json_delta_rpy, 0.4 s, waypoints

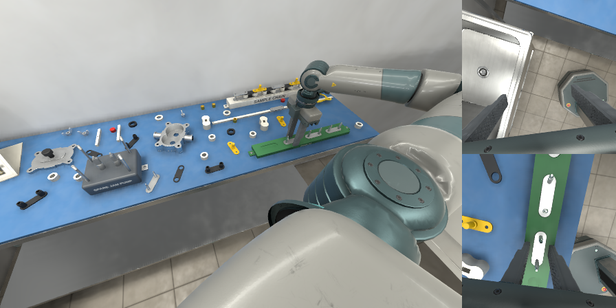R 314 -601 27, 0 0 -100, -90 43 0, 37. L 451 474 307, 0 0 -100, 0 -100 0, 128. Base. Head -44 49. Camera 108 -55 553, 46 -45 -76, -70 -72 0

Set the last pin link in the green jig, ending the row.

{"right": {"position": {"x": 1.4, "y": 3.1, "z": 33.9}, "rotation": {"roll": 0.0, "pitch": -0.1, "yaw": -0.5}}, "left": {"position": {"x": 0.2, "y": -0.7, "z": 0.2}, "rotation": {"roll": 0.0, "pitch": -0.1, "yaw": 0.0}}, "base": {"forward": -0.1, "left": 0.2, "turn_left": 0.0}, "head": {"pan": 0.1, "tilt": 0.0}}
